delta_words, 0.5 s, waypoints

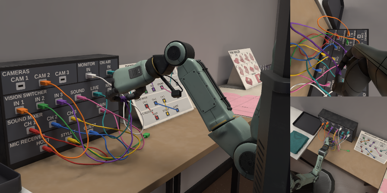R -76 231 973, -26 64 72, -95 -3 -32, 6, tips 21 38 129, 24 73 131, 8 54 76, -14 52 68. Base. Camera 1205, 0 22 98, 100 0 0

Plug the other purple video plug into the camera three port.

R left 113 up 48 near 8 tipnear 1 ccw 16 tipleft 1 close 6t504520490i504481489m500500501r500500500 B500500500
